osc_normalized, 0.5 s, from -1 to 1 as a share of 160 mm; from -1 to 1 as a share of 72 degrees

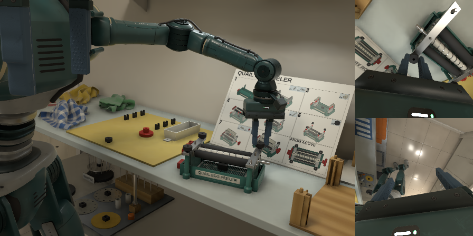R 304 -373 1243, 0 0 -100, 0 -100 0, 110. L 585 285 958, 1 0 -100, -98 -18 -1, 24. Base. Camera 481 -707 1304, -14 95 -28, 99 16 4

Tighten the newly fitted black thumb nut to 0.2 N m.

[0.000, 0.000, 0.000, 0.000, 0.000, 0.000, -1.00, 0.001, -0.002, -0.001, 0.005, 0.002, -0.818, 1.00, 0.000, 0.000, 0.000]
